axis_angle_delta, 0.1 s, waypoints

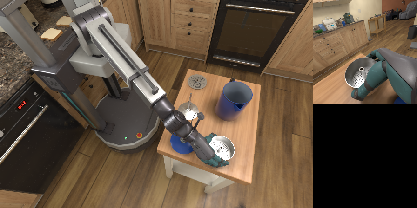R 710 -339 842, 70 35 -62, 45 -89 0, 93, tips 15 -13 120, 21 105 118, 4 105 122, -13 102 120, -29 100 99. Camera 571 -605 1550, -22 50 -84, 96 29 -8

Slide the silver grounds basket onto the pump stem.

position: 0.0 -0.1 1.9; rotation: -0.65 0.37 0.66 0.7; gripper: 8.4; thumb: 0.0 1.6 0.3; index: 0.0 -1.4 0.5; middle: 0.0 -1.0 0.2; ring: 0.0 -0.6 0.0; little: 0.1 -0.4 0.2
